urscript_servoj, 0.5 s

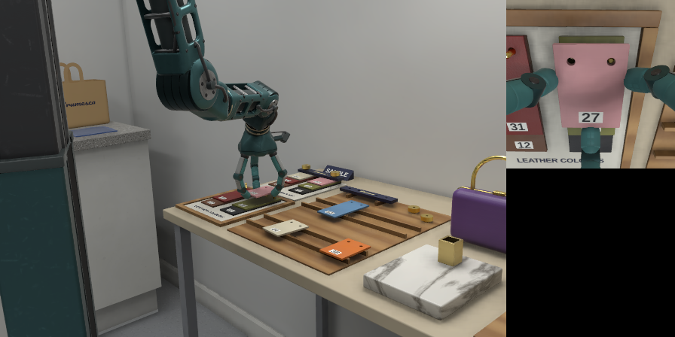R joints -44 8 78 29 -56 131, 337 306 841, 0 0 -100, -13 -99 0, 61, tips 0 -39 152, 34 20 152, -33 19 152. Torso joints 825. Base. Camera 4 -830 1193, 26 93 -24, 96 -28 -4
servoj([-0.7599, 0.1434, 1.3529, 0.5121, -0.9833, 2.2833])
rq_move(151)
set_thumb([0.000, -0.039, 0.152])
set_index([0.034, 0.020, 0.152])
set_middle([-0.033, 0.019, 0.152])
set_torso([0.825])
set_base([0.000, 0.000, 0.0000])

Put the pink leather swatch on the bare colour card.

servoj([-0.7601, 0.1506, 1.3201, 0.5197, -0.9637, 2.2705])
rq_move(176)
set_thumb([0.000, -0.033, 0.151])
set_index([0.027, 0.015, 0.151])
set_middle([-0.026, 0.016, 0.150])
